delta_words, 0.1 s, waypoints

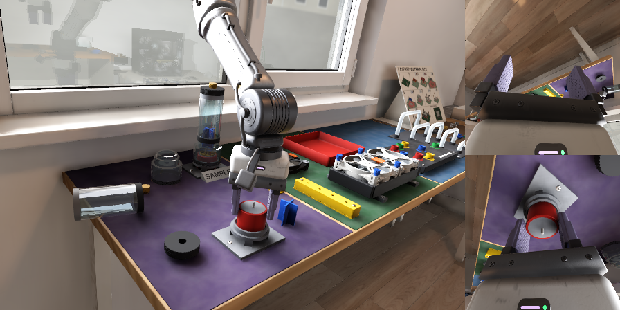R 68 295 526, 0 100 0, -100 0 9, 51. L 364 77 195, 0 100 0, -100 0 10, 94. Base. Camera 360, 4 36 93, 99 -10 0

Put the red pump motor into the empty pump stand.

R down 7 tipaway 0 close 10 B500500500
